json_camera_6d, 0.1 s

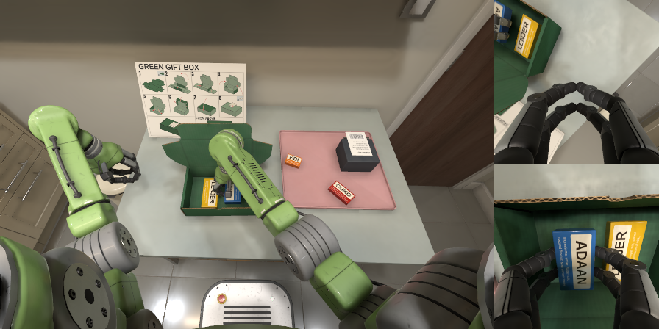R -52 88 804, 0 54 84, -100 1 0, 50, tips 18 -35 146, 18 31 146, -18 32 146, -18 -34 147. L -362 31 705, 22 46 86, -84 53 -7, 0, tips 19 6 146, 18 -7 146, -18 -7 146, -18 6 146. Base. Head 0 57. Camera 770, 0 -54 -84
{"right": {"position": [-0.052, 0.088, 0.804], "rotation": [0.005, 0.841, -0.541, -1.000, 0.007, 0.001], "gripper": 0.050, "thumb": [0.018, -0.035, 0.146], "index": [0.018, 0.031, 0.146], "middle": [-0.018, 0.032, 0.146], "ring": [-0.018, -0.034, 0.147]}, "left": {"position": [-0.362, 0.031, 0.705], "rotation": [0.493, 0.711, -0.501, -0.843, 0.533, -0.073], "gripper": 0.000, "thumb": [0.019, 0.006, 0.146], "index": [0.018, -0.007, 0.146], "middle": [-0.018, -0.007, 0.146], "ring": [-0.018, 0.006, 0.146]}, "base": [0.000, 0.000, 0.000], "head": [0.002, 1.000]}

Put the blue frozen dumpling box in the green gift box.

{"right": {"position": [-0.051, 0.099, 0.821], "rotation": [0.009, 0.844, -0.535, -1.000, 0.008, -0.005], "gripper": 0.036, "thumb": [0.019, -0.023, 0.144], "index": [0.018, 0.009, 0.140], "middle": [-0.018, 0.009, 0.140], "ring": [-0.018, -0.009, 0.140]}, "left": {"position": [-0.363, 0.031, 0.705], "rotation": [0.493, 0.711, -0.501, -0.843, 0.533, -0.073], "gripper": 0.000, "thumb": [0.019, 0.003, 0.145], "index": [0.018, -0.004, 0.145], "middle": [-0.018, -0.004, 0.144], "ring": [-0.018, 0.003, 0.144]}, "base": [0.000, 0.000, 0.000], "head": [0.002, 1.000]}
